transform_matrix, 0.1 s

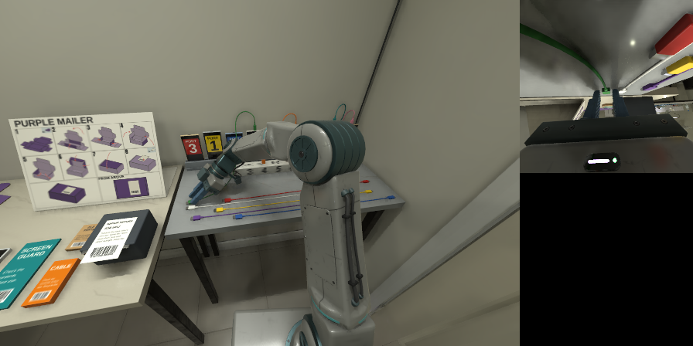R 447 366 18, -32 70 -64, -91 -42 0, 22. Head -2 38. Camera 10 147 464, 79 -3 -61, -3 -100 0
matrix: 0.265 -0.910 -0.320 0.447 -0.585 -0.416 0.696 0.366 -0.767 0.003 -0.642 0.018; gripper: 0.022
head: -0.033 0.661

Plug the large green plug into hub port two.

matrix: 0.265 -0.910 -0.320 0.447 -0.585 -0.415 0.697 0.366 -0.767 0.003 -0.642 0.016
